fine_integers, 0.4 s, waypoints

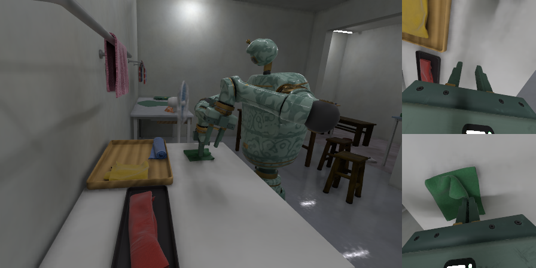R 430 92 30, 0 -21 -98, -1 98 -21, 3. L 445 309 152, 26 -7 -96, -96 -1 -26, 31. Base. Camera 661 1030 386, -23 -94 -26, -97 22 6
43040,9243,3026,-113,31223,-3288,306,44492,30888,15213,-21067,21070,-3533,3084,0,0,0

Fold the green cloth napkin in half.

43070,9688,2474,-123,31193,-3415,513,44497,30885,15210,-21068,21070,-3537,3084,-4,-7,1
